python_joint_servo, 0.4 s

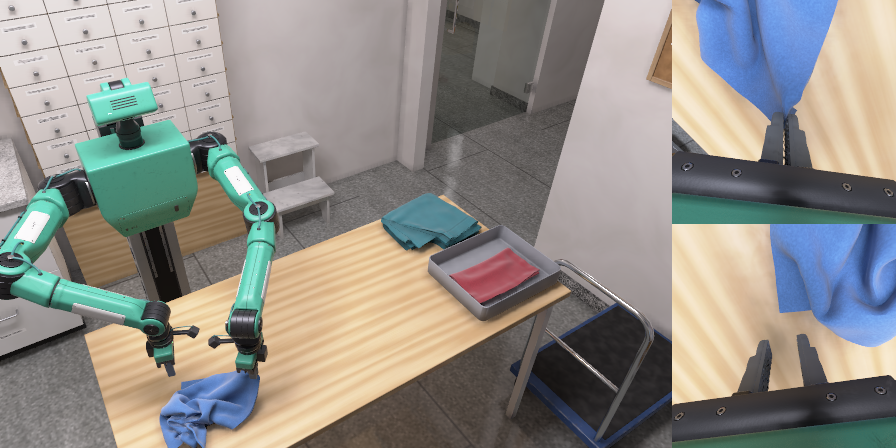R joints 98 28 -118 91 -83 65 -15, 623 -140 88, 0 0 -100, 96 -26 0, 28. L joints 85 2 -98 38 -87 82 -94, 781 51 106, -1 1 -100, -77 64 1, 3. Torso joints 650. Base. Camera 1702 -224 1369, -67 40 -62, 52 85 -1
right.servo_j([1.707, 0.490, -2.059, 1.590, -1.455, 1.141, -0.257])
right.gripper.move(0.028)
left.servo_j([1.485, 0.044, -1.702, 0.665, -1.518, 1.427, -1.644])
left.gripper.move(0.003)
torso.move(0.650)
base.move(0.000, 0.000, 0.000)

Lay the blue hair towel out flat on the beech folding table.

right.servo_j([1.660, 0.431, -2.070, 1.542, -1.474, 1.103, -0.185])
left.servo_j([1.485, 0.044, -1.702, 0.665, -1.518, 1.427, -1.643])
